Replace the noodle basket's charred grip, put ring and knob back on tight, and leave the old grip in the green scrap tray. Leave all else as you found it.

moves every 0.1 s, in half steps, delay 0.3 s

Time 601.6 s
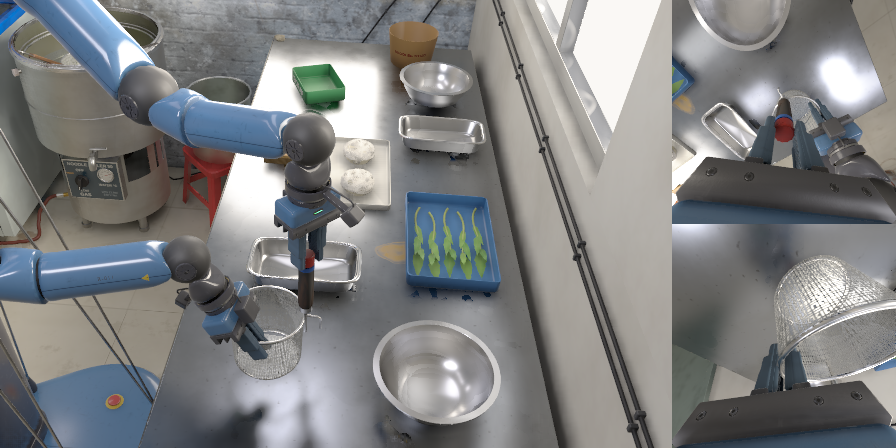C540 R479729431549587493522495597010e371674421 L497685444500600499425500434036e430635487

L500500500500606498500
L498500500500606500500
L498500500500606500500
L500500500500606500500
L500500500502606500500
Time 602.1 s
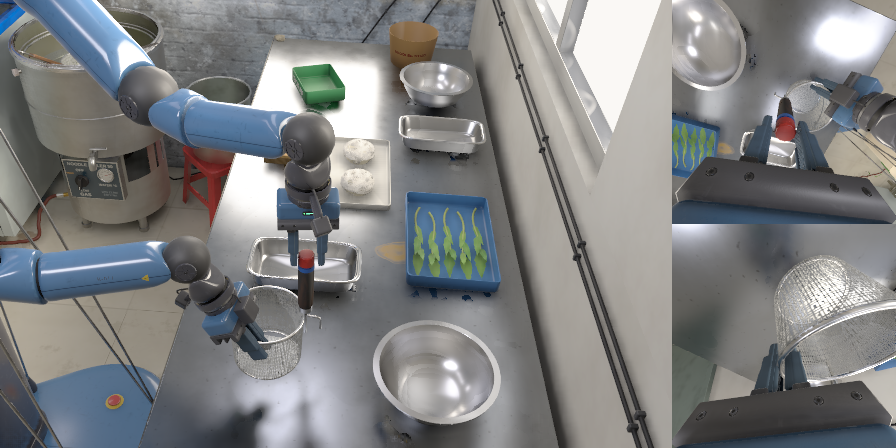C540 R479729431549587493522495597010e371674421 L497685444500600499403500523034e430635487

L500498500500606500500
L500498500500606500500
L500500500500606500500
L500500500500606500500
L500498500500604500500
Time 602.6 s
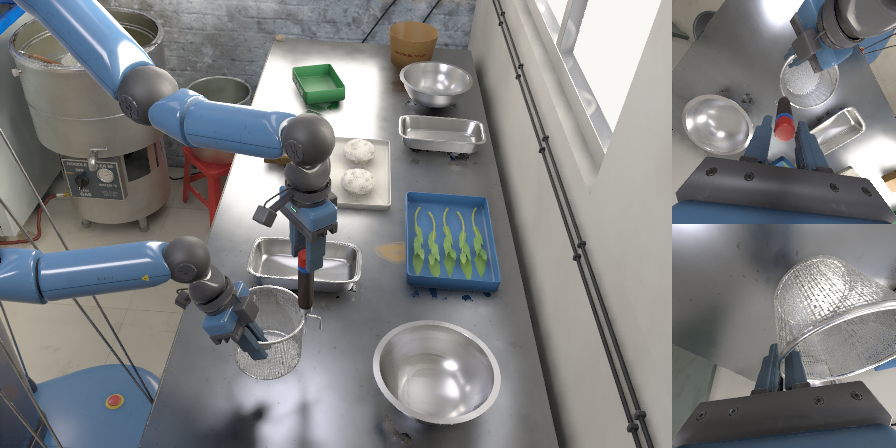C540 R479729431549587493522495597010e371674421 L497685444500600500459500591034e430635487

L500498500500606500500
L500500500500606500500
L500500500500606498500
L500500500500606498500
L498500500500606500500
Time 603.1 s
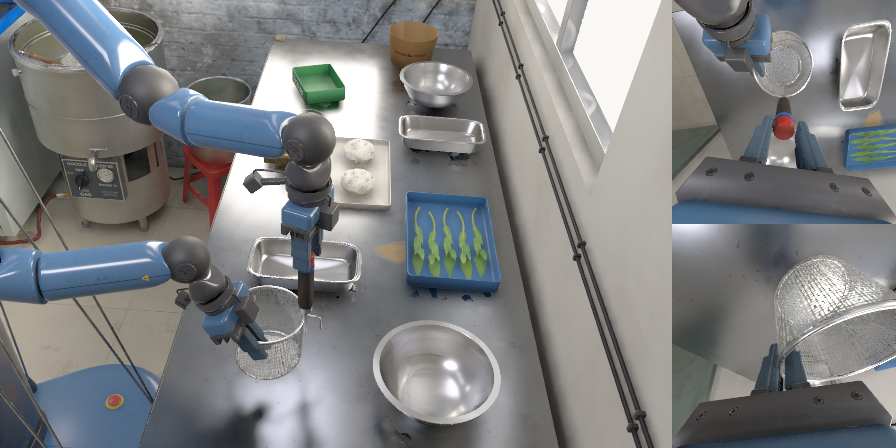C540 R479729431549587493522495597010e371674421 L497685444500600500556500583034e430635487

L498500500500606500500
L500500502500606500500
L500500502500606500500
L500498500500604500500
L500498500500606498500
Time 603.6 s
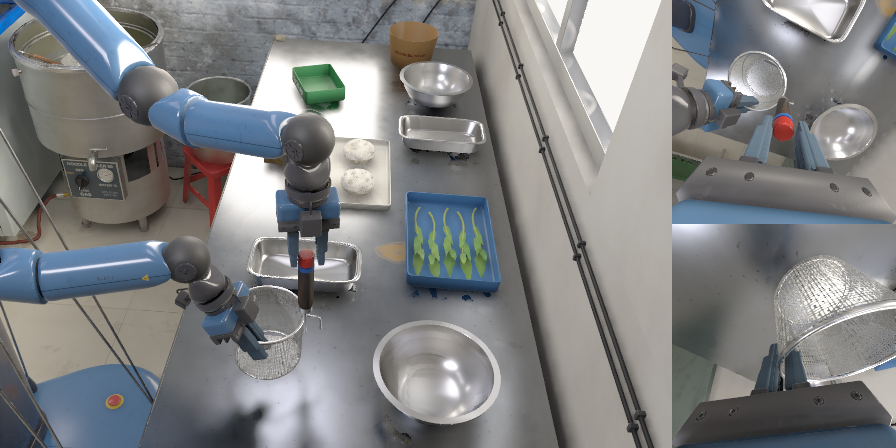C540 R479729431549587493522495597010e371674421 L497685444500600499599500485034e430635487

L500500500500606498500
L500500500502606500500
L500500500502606500500
L500500500500606500500
L500500500498598500466
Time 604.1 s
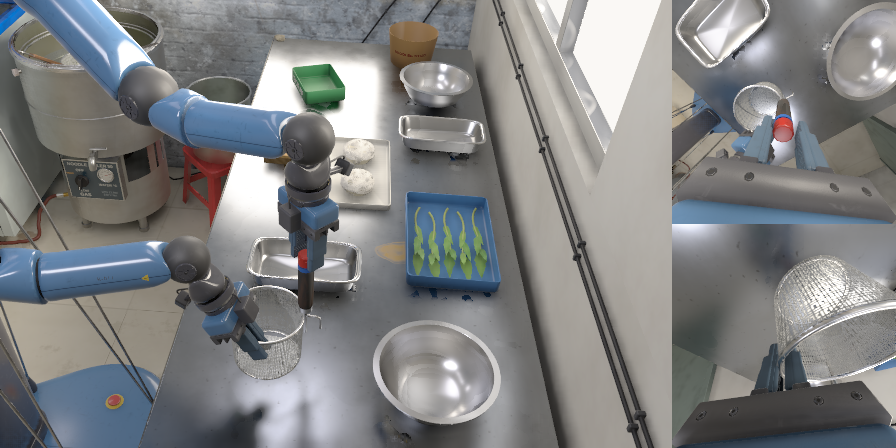C540 R479729431549587493522495597010e371674421 L497685444500600500539500408034e430635487

L500498500500564500500
L498498500500526500500
hold
L500500500500502500500
hold
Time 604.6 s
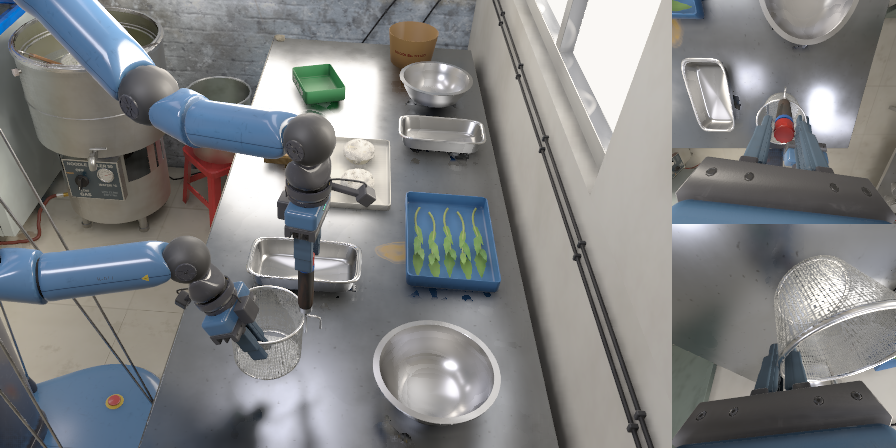C540 R479729431549587493522495597010e371674421 L497685444500600500472500404034e430635487

hold
hold
hold
L500500502500454500500
L500500502500408500500
L500500500500394500500
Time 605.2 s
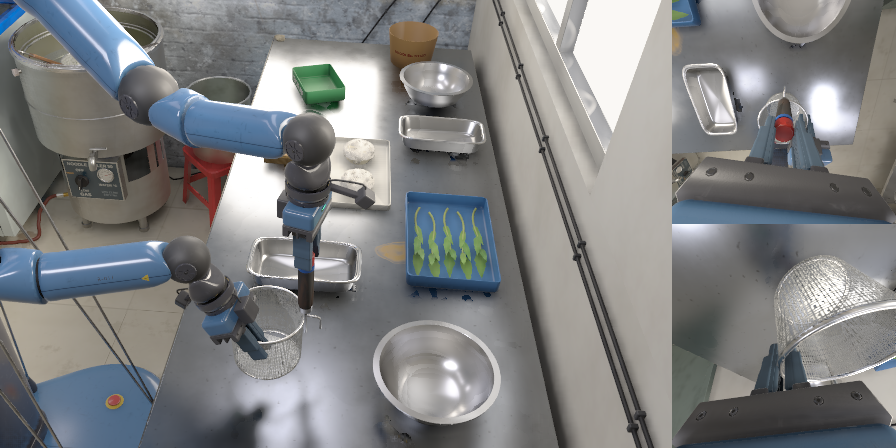C540 R479729431549587493522495597010e371674421 L497685444500600500470500405026e430635487

L500500500500394500500
L500500500500394500500
L500500500500392500500
L500500500500392500500
L500500500500392500500
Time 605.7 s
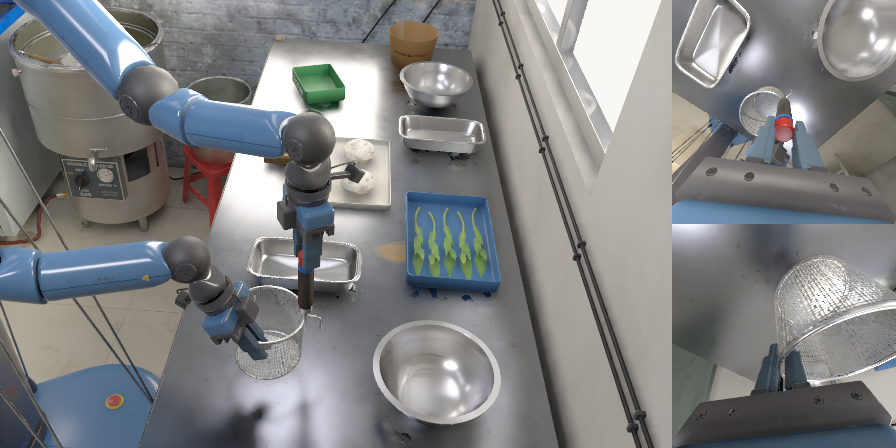C540 R479729431549587493522495597010e371674421 L497685444500600500561500421026e430635487

L502500500500392500500
L502500500500394500500
L500500500500394498500
L500500500500392498500
L502500500500392500500
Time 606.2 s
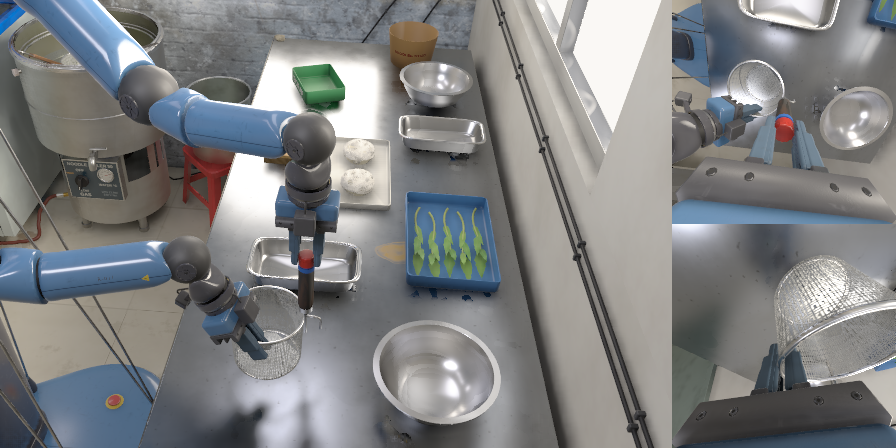C540 R479729431549587493522495597010e371674421 L497685444499600499598501521026e430635487

L502500500500392500500
L502500500502394498500
L502500500502394498500
L502500500500392500500
L502500502500392500500
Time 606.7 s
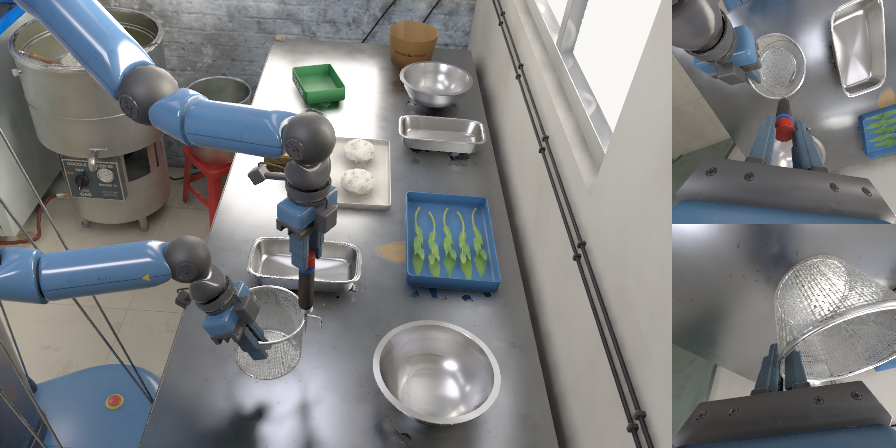C540 R479729431549587493522495597010e371674421 L497685444500600500542501591026e430635487

L502500502500392500500
L502500500500392500500
L500500500502394500500
L500500500502394500500
L500500502500392500500
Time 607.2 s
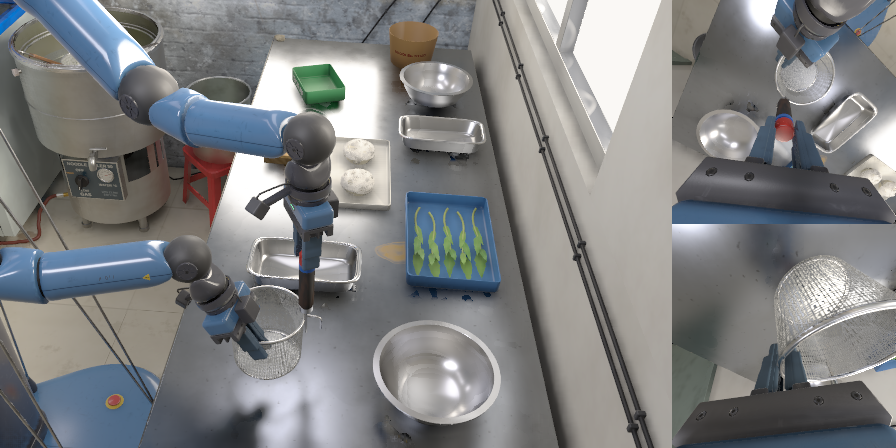C540 R479729431549587493522495597010e372674421 L497685444500600499443500582026e430635487

L500500502500392500500
L502500502500394500500
L502500500500392500500
L500500500502392500500
L500500500502402500510
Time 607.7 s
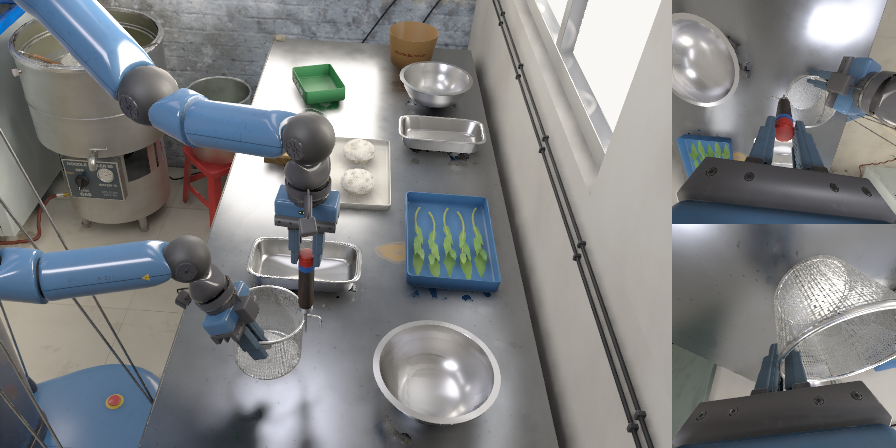C540 R479729431549587493522495597010e371674421 L497685444500600499400500494026e430635487

L500500500500442500508
L500500502500492498500
L500500502500546498500
L500500500500586500500
L500500500500604500500
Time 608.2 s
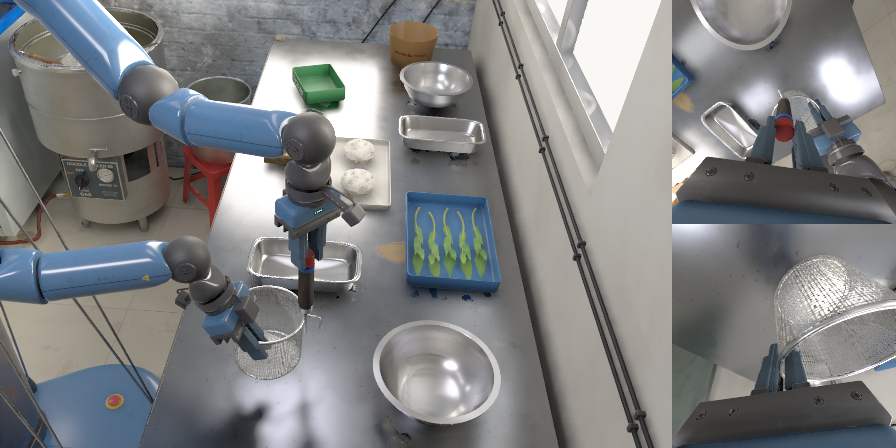C540 R479729431549587493522495597010e371674421 L497685444500600500420500440031e430635487

L500500500500606500500
L500500500500606500500
L500498500500606498500
L500498500500606498500
L500500500500606500500
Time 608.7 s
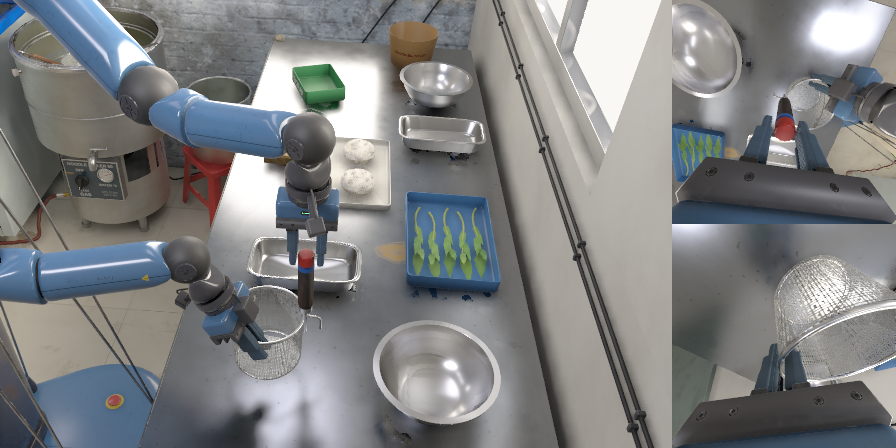C540 R479729431549587493522495597010e371674421 L497685444500600500406500533034e430635487

L500500500500606500500
L500500500500606500500
L500500500502606500500
L500500500500606500500
L498500500500606500500
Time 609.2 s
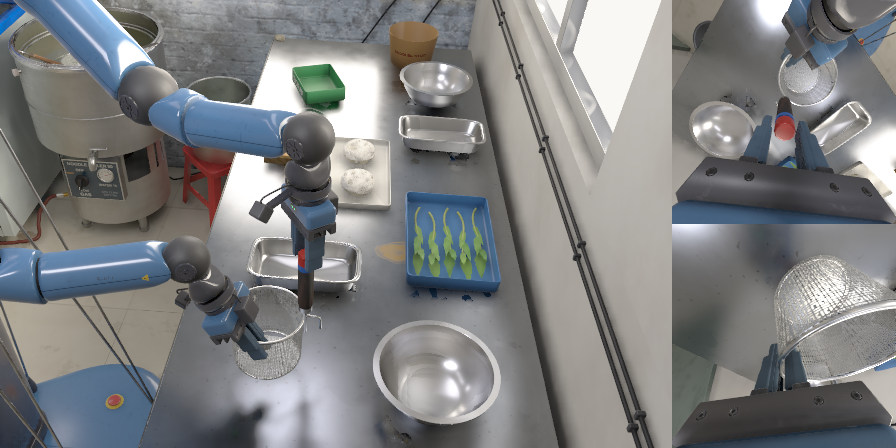C540 R479729431549587493522495597010e371674421 L497685444500600500478500598034e430635487

L500498500500606500500
L500498500500606500500
L500500500500606500500
L500500500500606500500
L500500500500606498500
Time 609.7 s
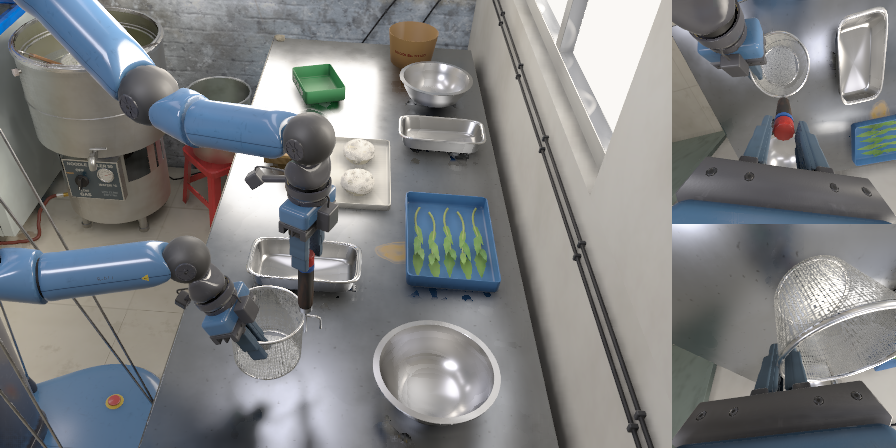C540 R479729431549587493522495597010e371674421 L497685444500600500572500569034e430635487

L500500500500606498500
L498500500500606500500
L500498500500606500500
L500500500500604500500
L500500500500604500500
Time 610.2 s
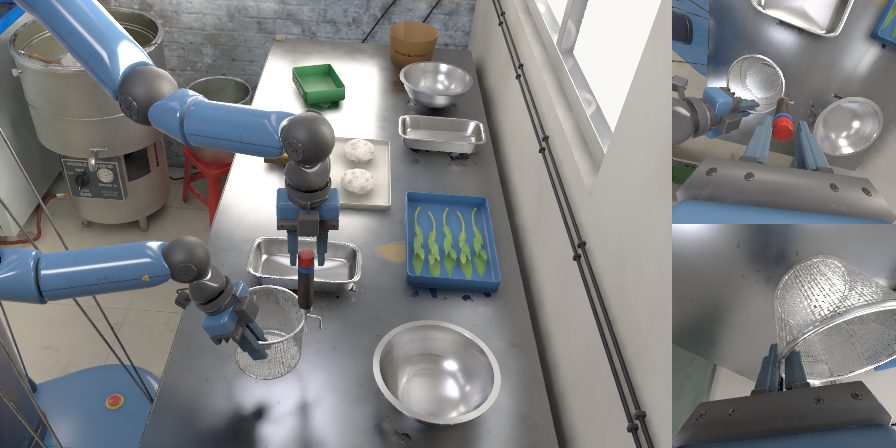C540 R479729431549587493522495597010e371674421 L497685444500600500599500485034e430635487

L500500500500606500500
L500498500500606498500
L500498500500606498500
L498500500500606500500
L500500500500600500466
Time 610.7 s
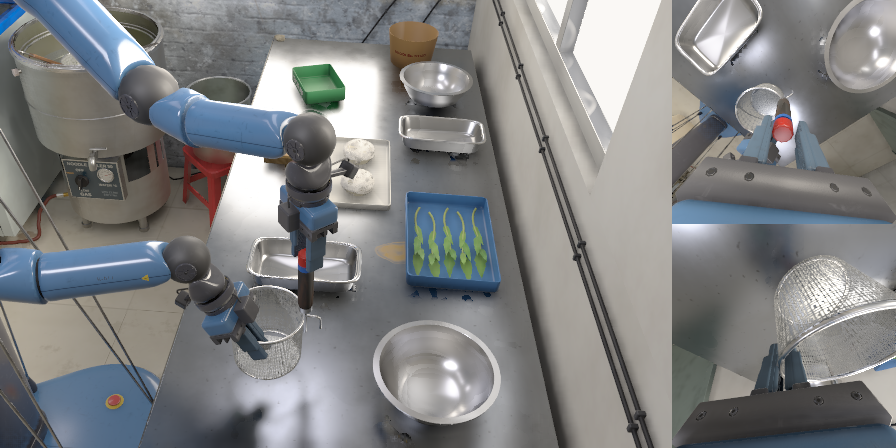C540 R479729431549587493522495597010e371674421 L497685444500600500530499405034e430635487

L500500500500564500500
L500500502500526500500
hold
hold
hold
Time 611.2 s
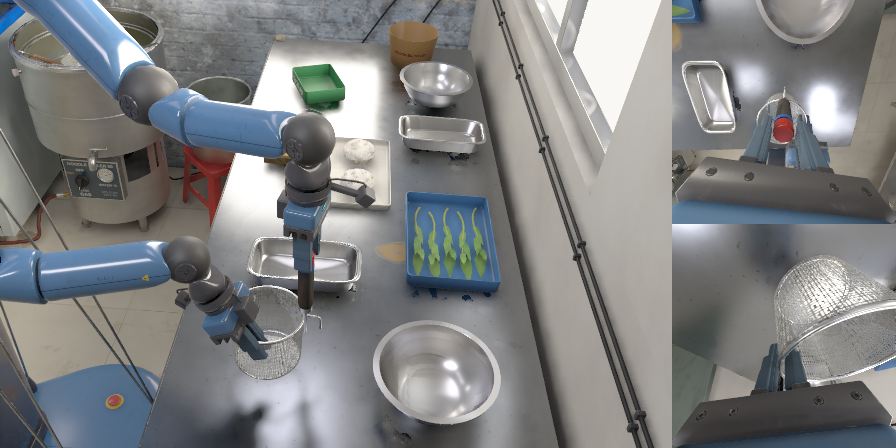C540 R479729431549587493522495597010e371674421 L497685444500600500471500404027e430635487

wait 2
L500500500500458500500
L500500500500416500500
L500498500500404500500
L500498500500402500500
L500498500500400500500
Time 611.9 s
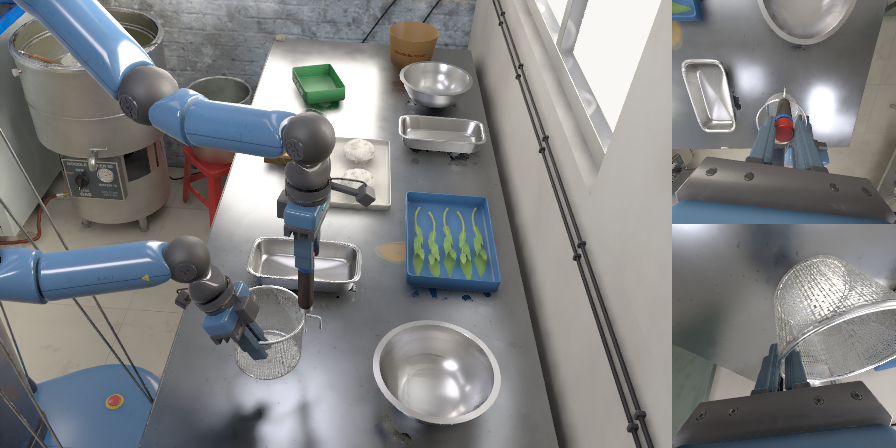C540 R479729431549587493522495597010e371674421 L497685444500600500502500400026e430635487

L500498500500402500500
L500498498500402500500
L500498498500400500500
L500498500500402500500
L502498500500402500500
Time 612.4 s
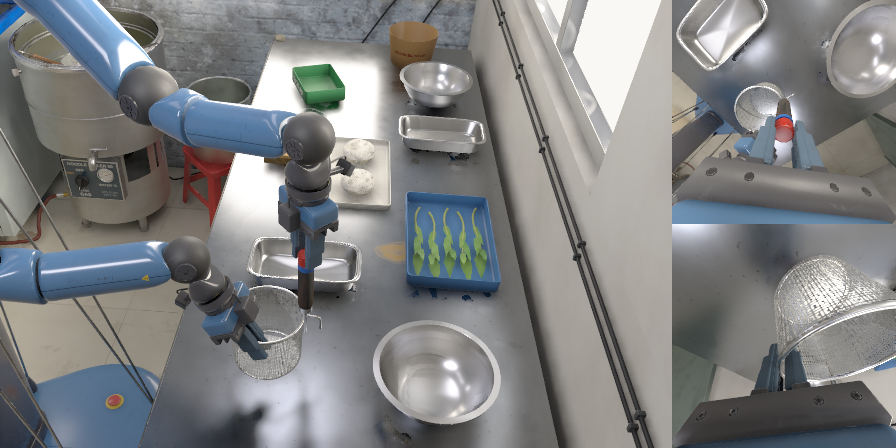C540 R479729431549587493522495597010e371674421 L497685444500600500582500443026e430635487

L502498500500402498500
L500498500500400498500
L500498500500400498500
L502498500500402500500
L502498500500402500500
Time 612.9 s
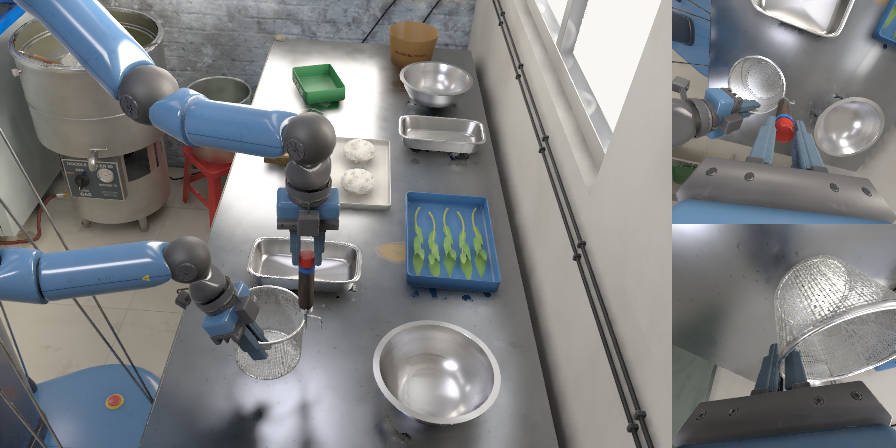C540 R479729431549587493522495597010e371674421 L497685444500600500594500533026e430635487

L502498500500402500500
L500498500500402500500
L500498500500400500500
L500500500500402500500
L502500500500408500500
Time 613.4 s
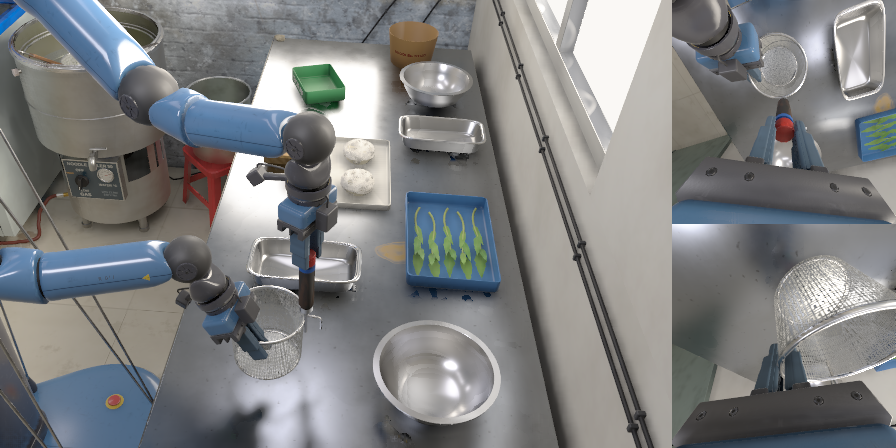C540 R479729431549587493523495597010e372674421 L497685444500600500537501593026e430635487

L502496500500442500500
L500490500
hold
hold
hold
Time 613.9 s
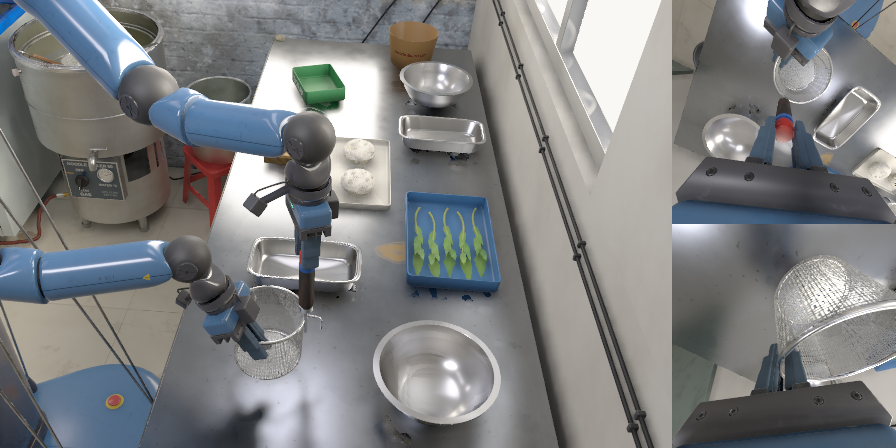C540 R479729431549587493522495597010e371674421 L497684444500600499466500594026e430635487

L502482502
L498466504500500498500
L479470515497504492500
L456482531495508488500
L441498544491510485500
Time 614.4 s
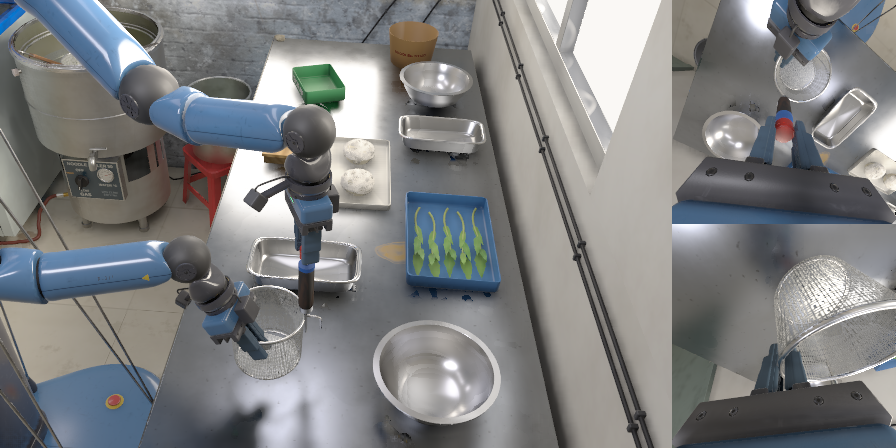C540 R479729431549587493522495597010e371674421 L496679445502600499467502594026e430635487

L431516553489514479500
L425534555488518477500
L427552553490518477500
L435566548495518480500
L441574544497518486500
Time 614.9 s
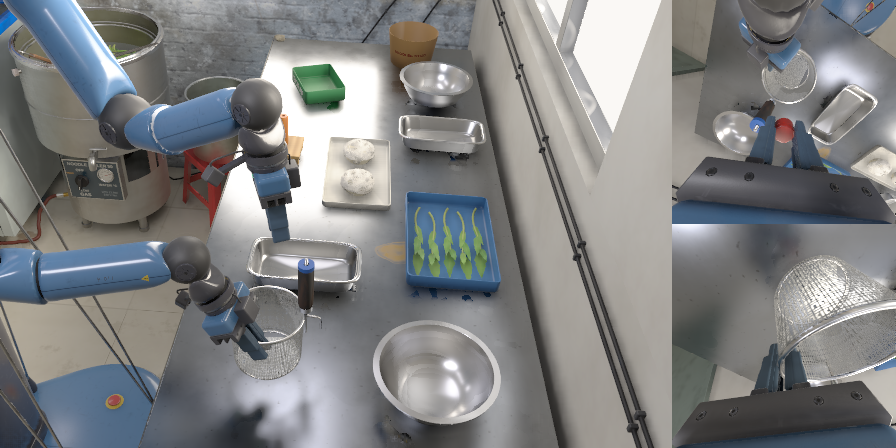C540 R479729431549587493522495597010e371674421 L481681456518598489479515597026e410659500

L443580542499516490500
L443582542504516496500
L443584542508518501500
L444588540510518507500
L450592535513514515500
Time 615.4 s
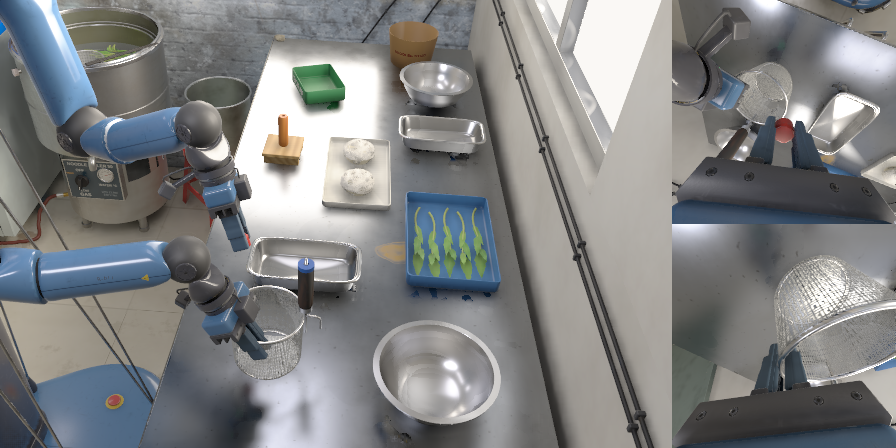C540 R479729431549587493522495597010e371674421 L462704470527595484499517598026e383672517

L458598529515508521500
L467602522516504525500
L475604516516500527500
L487596509513500521500
L494582504509500511500
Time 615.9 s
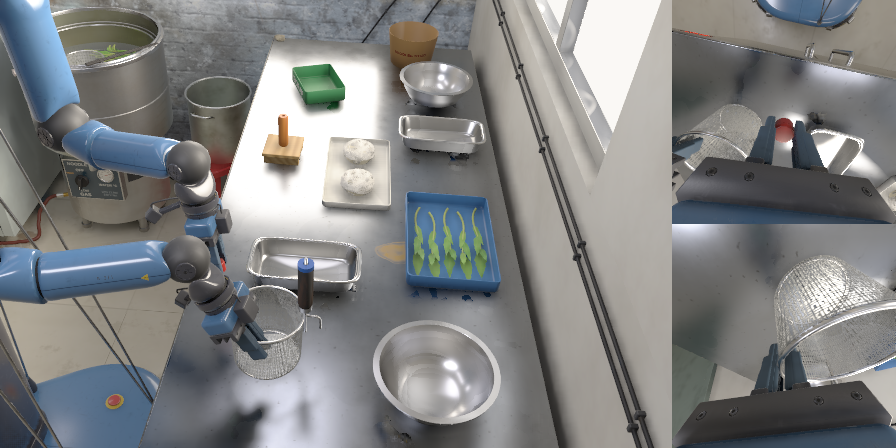C540 R479729431549587493522495597010e371674421 L450731478508600495506505600026e376674521

L498560500
L500538500
L500522500
hold
hold
